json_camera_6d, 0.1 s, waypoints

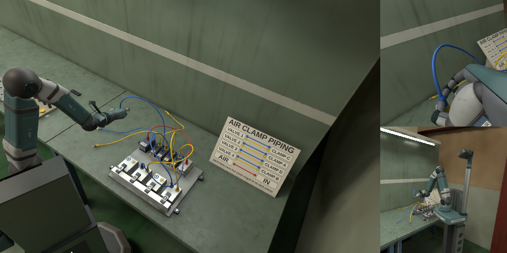R -373 -90 1286, -15 -25 96, 99 -7 13, 2, tips 19 34 106, 20 56 108, 7 45 62. Base. Camera 1156, 9 -71 -70
{"arm": {"position": [-0.373, -0.090, 1.286], "rotation": [-0.036, -0.966, -0.258, 0.989, -0.072, 0.132], "gripper": 0.002, "thumb": [0.019, 0.034, 0.106], "index": [0.020, 0.056, 0.108], "middle": [0.007, 0.045, 0.062]}, "base": [0.000, 0.000, 0.000]}

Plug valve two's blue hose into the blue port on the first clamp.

{"arm": {"position": [-0.375, -0.092, 1.287], "rotation": [-0.034, -0.966, -0.257, 0.989, -0.070, 0.133], "gripper": 0.000, "thumb": [0.020, 0.044, 0.101], "index": [0.021, 0.047, 0.103], "middle": [0.007, 0.045, 0.062]}, "base": [-0.016, 0.000, 0.000]}
